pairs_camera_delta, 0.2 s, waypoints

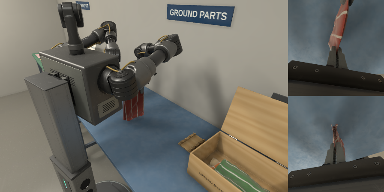R -19 -32 1227, -8 91 41, 48 40 -78, 4. L -127 -3 1173, 25 79 55, 48 40 -79, 4. Base. Camera 803, -1 -87 -49

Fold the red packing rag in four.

R: position x=+3 y=+10 z=-20 rotation rx=-0.9 ry=+14.4 rz=+7.4 grip=+2 | L: position x=-10 y=-5 z=+10 rotation rx=-1.0 ry=+14.8 rz=+7.6 grip=-4 | base forward=+0 left=+0 turn_left=+0.0
